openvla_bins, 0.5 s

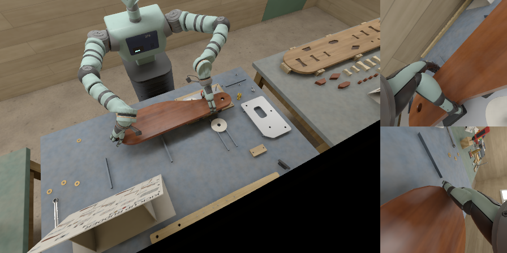R -327 44 888, 6 20 98, -89 46 -4, 0, tips 53 81 66, 19 67 88, 4 71 93. L 92 -117 950, 2 51 86, -42 -77 47, 81, tips 13 10 102, 17 -96 99, 3 -97 99. Base. Camera 845, -3 -52 -85

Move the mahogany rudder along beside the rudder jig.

80 116 135 128 128 128 0 130 127 129 128 128 128 128 127 128 81 117 135 128 128 128 252 128 128 128 128 128 128 128 128 128 128 128 128
